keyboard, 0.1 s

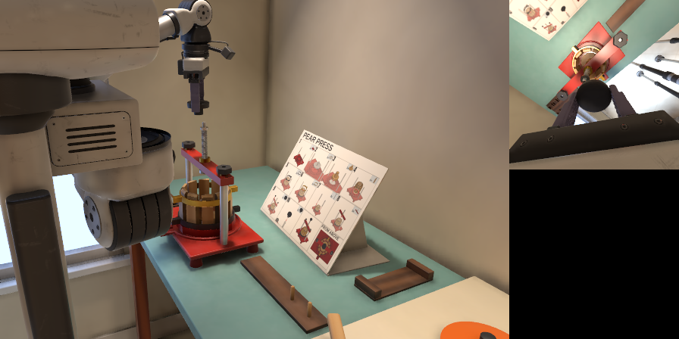R -143 201 1100, 0 100 1, -4 1 -100, 55. Base. Camera 1349, 1 32 95, 100 -2 0

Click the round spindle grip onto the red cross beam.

> a7 f4 w5 x10
